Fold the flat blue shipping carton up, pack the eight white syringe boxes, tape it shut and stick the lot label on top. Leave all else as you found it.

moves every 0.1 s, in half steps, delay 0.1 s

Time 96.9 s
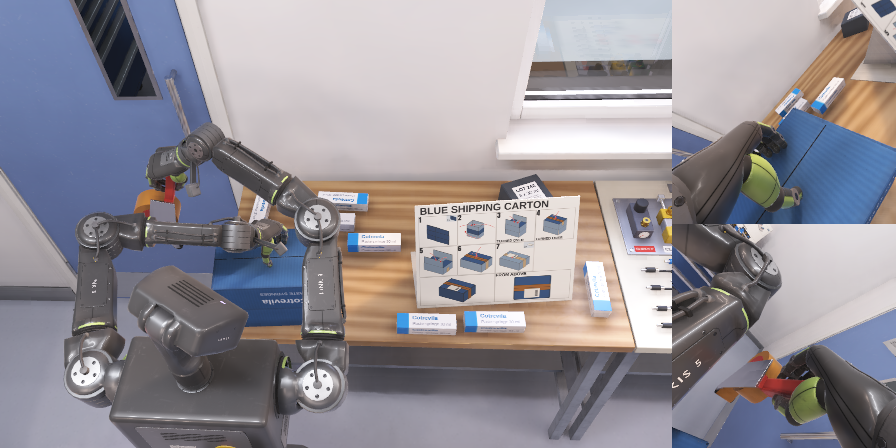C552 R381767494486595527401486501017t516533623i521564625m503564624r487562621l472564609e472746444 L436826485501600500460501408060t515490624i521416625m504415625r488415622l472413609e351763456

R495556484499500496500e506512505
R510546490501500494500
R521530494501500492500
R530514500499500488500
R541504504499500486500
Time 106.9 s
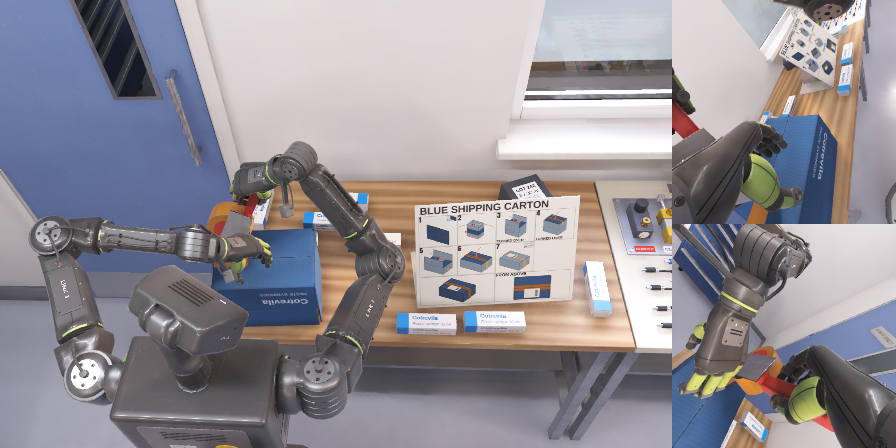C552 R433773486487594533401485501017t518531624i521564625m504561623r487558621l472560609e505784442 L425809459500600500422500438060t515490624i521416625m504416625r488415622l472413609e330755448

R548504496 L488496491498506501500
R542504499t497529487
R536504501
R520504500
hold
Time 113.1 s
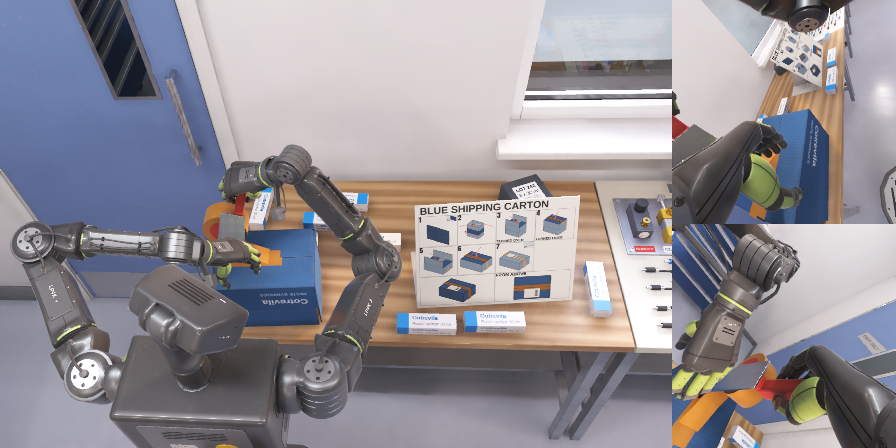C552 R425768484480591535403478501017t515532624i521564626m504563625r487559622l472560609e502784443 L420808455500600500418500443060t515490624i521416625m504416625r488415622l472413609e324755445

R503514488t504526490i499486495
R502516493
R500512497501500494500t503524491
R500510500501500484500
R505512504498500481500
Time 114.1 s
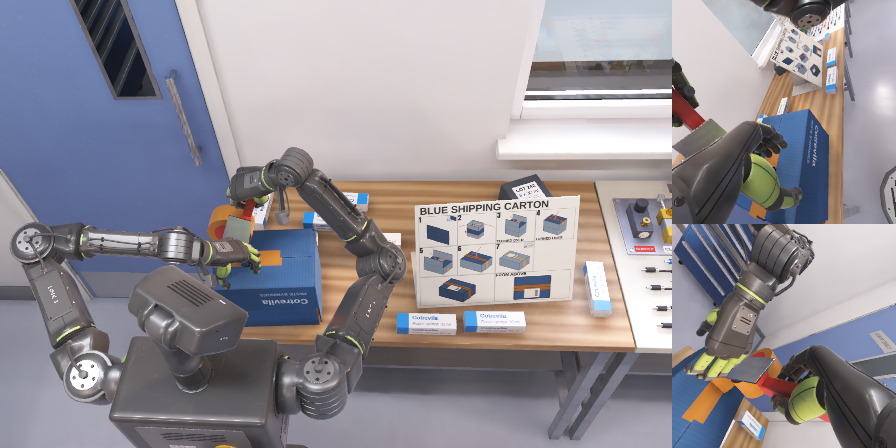C552 R431772483488592537401487501017t517531624i521564625m504562623r487558622l472560609e505783442 L420808455500600500418500443060t515490624i521416625m504416625r488415622l472413609e324755445

R536506498t501532485
R536506498t500531486
R529508498t500530487i500483495
hold
Rt499528488i500484495m500492497
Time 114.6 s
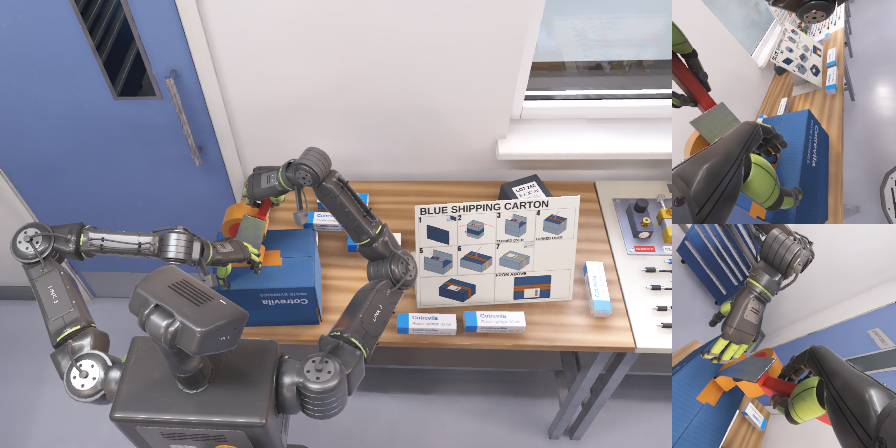C552 R440772483488592537401487501017t518531624i520564625m504562624r487558622l472560609e510785439 L420808455500600500418500443060t515490624i521416625m504416625r488415622l472413609e324755445

Rt499527488i500485495
Rt498526489i500486496m500493498
R510506497
R525506496m501493498
R536506495
R539504495e526494485
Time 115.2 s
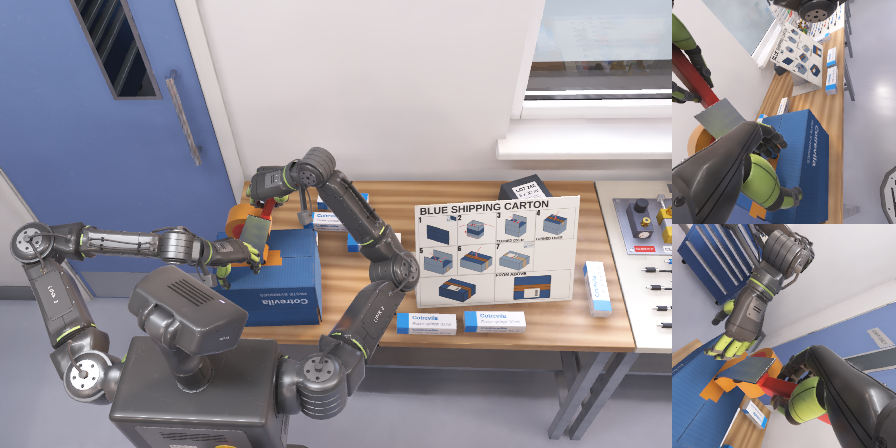C552 R441772483488592537401487501017t517531624i521564625m503562624r487558622l472560609e512785438 L420808455500600500418500443060t515490624i521416625m504416625r488415622l472413609e324755445

R540504497e522498486
R542504496e522498486
R546506495e523500485
R554506494t498525490i499487496
R560504497
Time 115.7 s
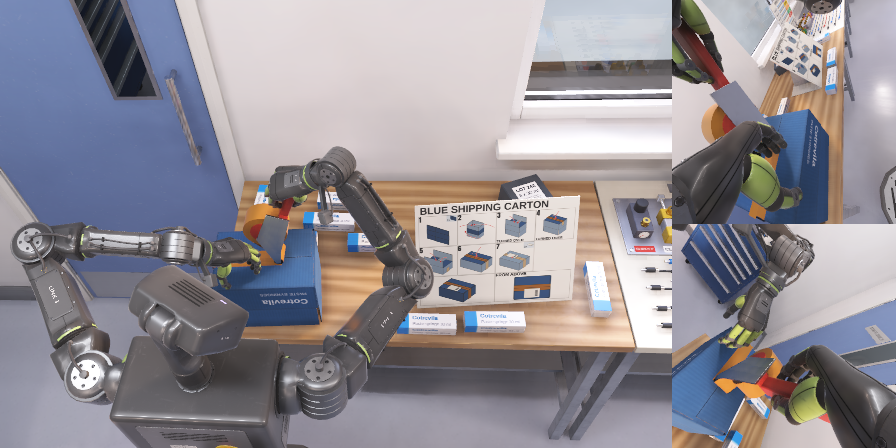C552 R453772482489592537401487501017t516531624i521564625m504562624r487558622l472560609e519785433 L420808455500600500418500443060t515490624i521416625m504416625r488415622l472413609e324755445

R564504499
R562506498
R553506497
R546504498
R539504498
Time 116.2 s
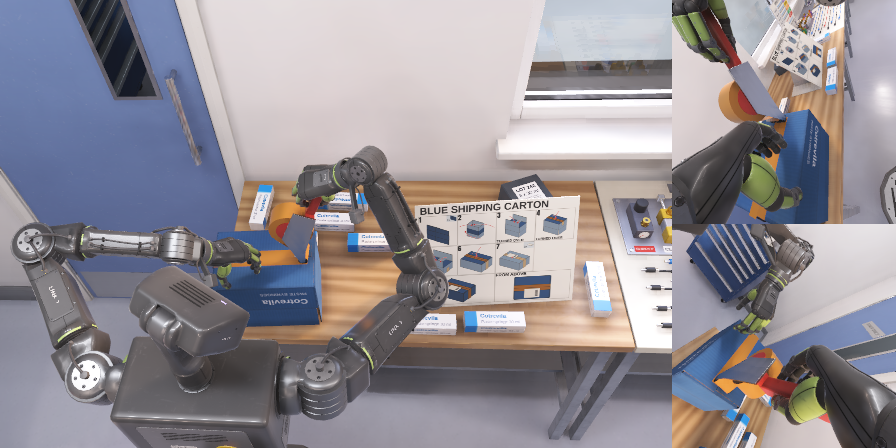C552 R467772482489592537401488501017t516531624i521564625m504562624r487558622l472560609e526786428 L420808455500600500418500443060t515490624i521416625m504416625r488415622l472413609e324755444

R528506497t499526489
R513506498
hold
hold
hold
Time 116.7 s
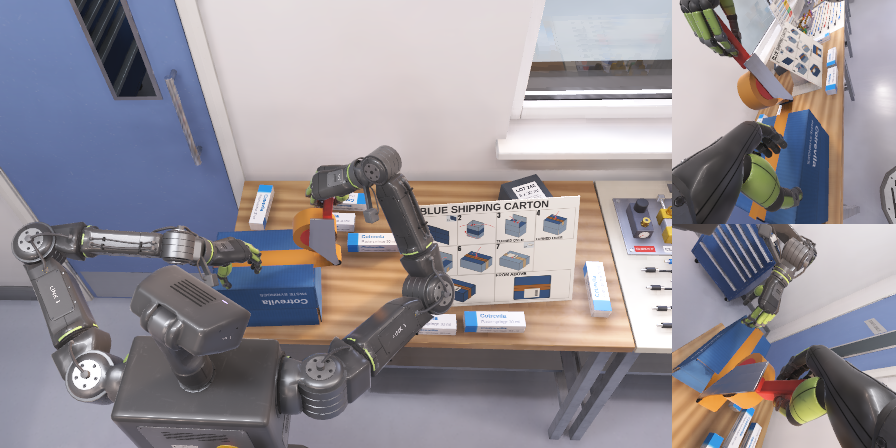C552 R475774482490593536401489501017t513531624i521563625m504563625r487558622l472560609e528786425 L420808456500600500418500443060t515490624i521416625m504416625r488415622l472413609e324755444

Rt503525490i500490497
R498494497
R496494498
hold
Rt504524491
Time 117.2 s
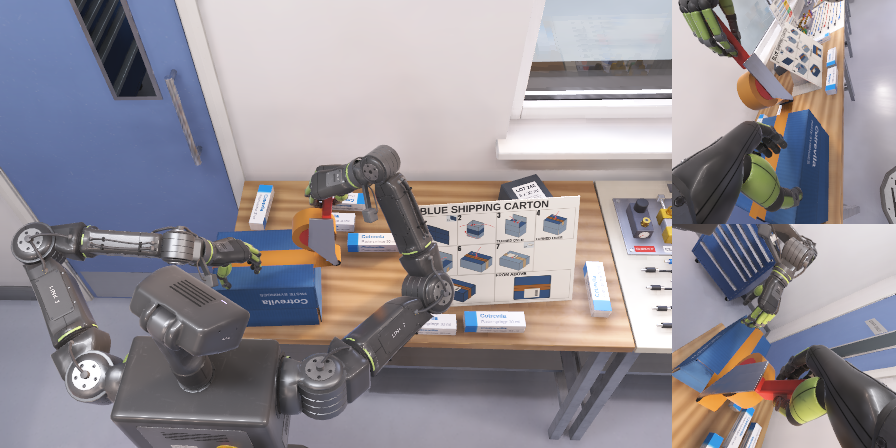C552 R475773482491593536401490501017t513531624i522563625m504563625r487558622l472560609e528786426 L420808455500600500418500443060t515490624i521416625m504416625r488415622l472413609e324755444

hold
hold
R518498497500500513500 L486510531
R538502497501500527500 L476520564
R546504498500500533500t503523491i499490497m500491496 L473526576
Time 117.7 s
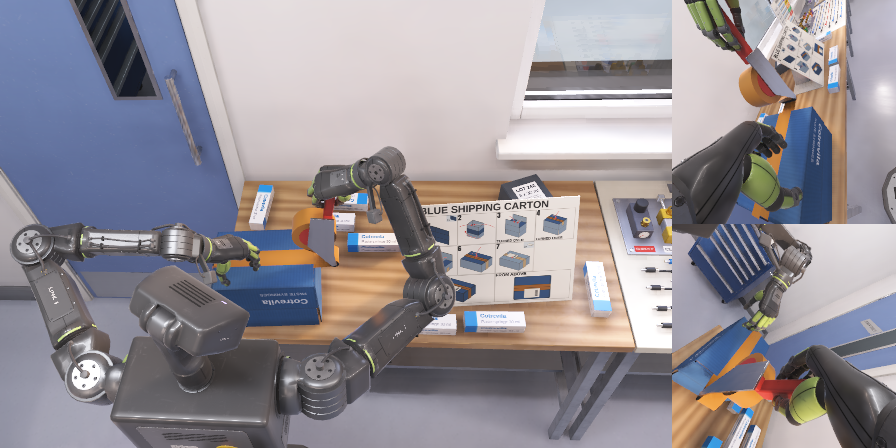C552 R477774482485592536401483501017t514531624i522563625m504563625r487558622l472560609e528787425 L418810460500600500418500443060t515490624i521416625m504416625r488415622l472413609e323756444

R545506496500500533500 L474526575
R545506496501500534500t504523491 L476530568e497520502
R545504496501500534500t504524491 L482532559
R544504494500500533500 L492536552
R542506496500500533500 L496542544
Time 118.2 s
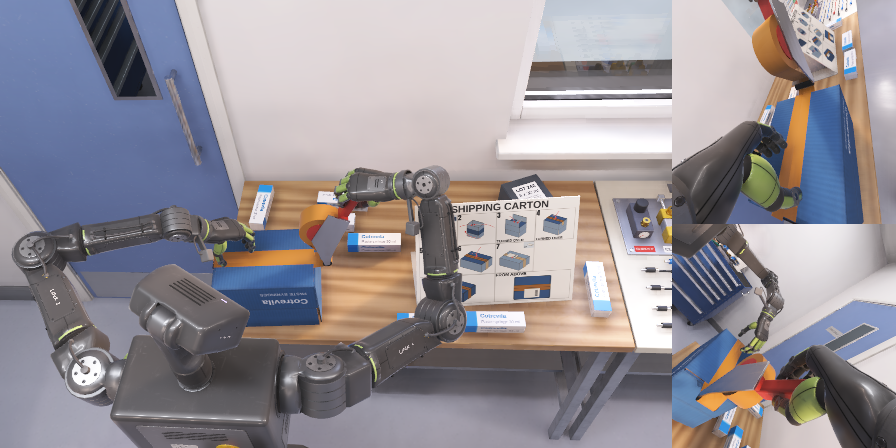C552 R489776482457583537411454501017t515531624i521563625m504563625r487558622l472560609e534797415 L413818479500600500418500443060t515490624i521416625m504416625r488415622l472413609e320763444

R543506497500500533500 L497532525
R540508497500500533500 L499522506
R535518496500500533500 L498518497
R529528495500500533500 L498516497
R525534496500500533500 L498512497
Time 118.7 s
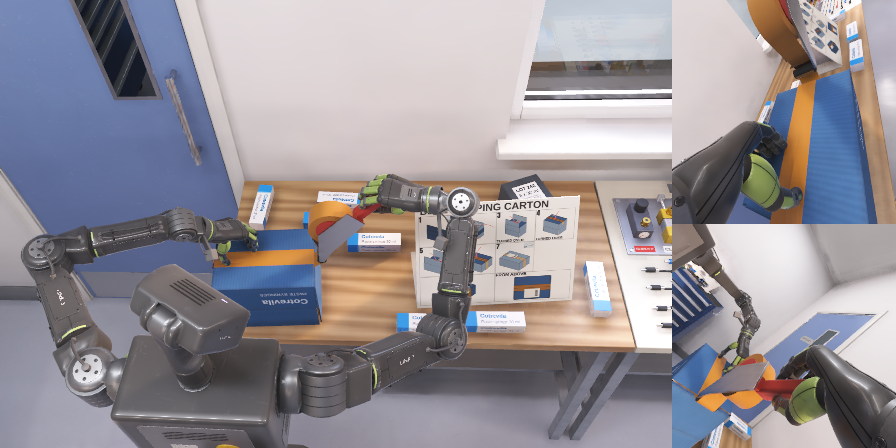C552 R500780482434566537429429501017t515531624i521563625m504563625r487558622l472560609e534805409 L413826484500600500418500443060t515491624i521416625m504416625r488415622l472413609e322768446

R522534499500500530500
R513522500500500520500 L495512496m501499500
hold
Rt504523491i499492497 L495512496t501499501m501498501
hold
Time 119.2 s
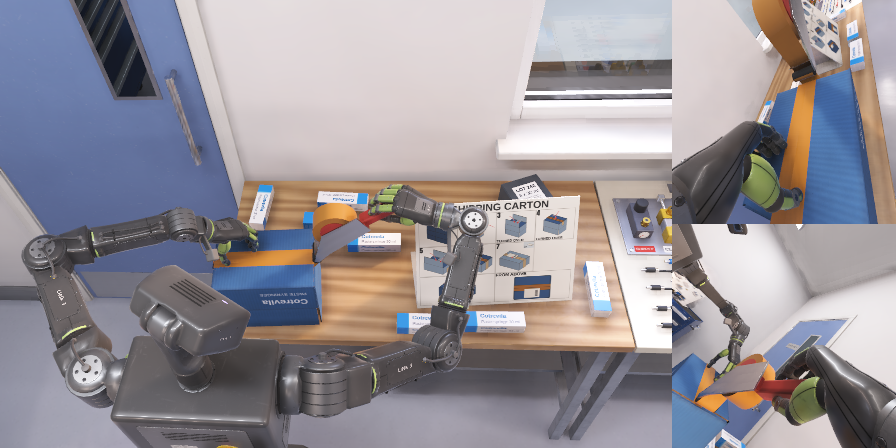C552 R504786482424554537442418501017t515531624i521563625m504563625r487558622l472560609e531813406 L413826484500600500418500443060t515491624i521416625m504417625r488415622l472413609e322768446

hold
Rt505526490i500491497
R497496500500500503500t505528489i500490497m501491495 Lm500498500
Lm500497500
Lt500499500
hold
Rt505529488i499489497m500490496
